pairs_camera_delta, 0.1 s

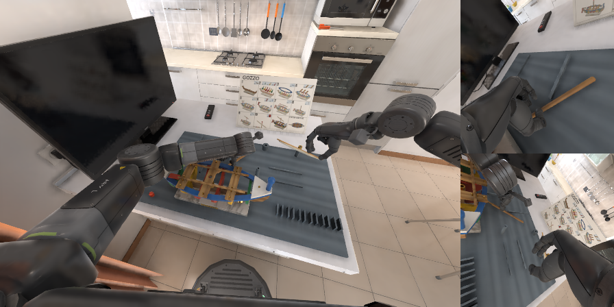R 286 -3 509, 0 68 73, -51 -63 59, 24, tips 15 27 124, 24 66 125, 6 66 125, -10 40 66, -22 39 60. L -10 36 719, 0 68 73, 63 57 -53, 11, tips 18 -29 106, 18 -65 107, 6 -44 74, -10 -40 66, -22 -39 60. Base. Head 3 47. Camera 1486, 0 -68 -73

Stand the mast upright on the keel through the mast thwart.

R: position x=+0 y=+0 z=+0 grip=-1 thumb thumb_x=+0 thumb_y=+0 thumb_z=+0 index index_x=+0 index_y=+0 index_z=+0 middle middle_x=+0 middle_y=+0 middle_z=+0 ring ring_x=+0 ring_y=+0 ring_z=+0 little little_x=+0 little_y=+0 little_z=+0 | L: position x=-1 y=+12 z=+12 rotation rx=-0.1 ry=-0.1 rz=+0.0 thumb thumb_x=+0 thumb_y=+0 thumb_z=-1 index index_x=+0 index_y=+0 index_z=+0 middle middle_x=+0 middle_y=+0 middle_z=+0 ring ring_x=+0 ring_y=+0 ring_z=-1 little little_x=+0 little_y=+0 little_z=-1 | base forward=+0 left=+0 turn_left=+0.0 | head pan=-0.1 tilt=-0.1
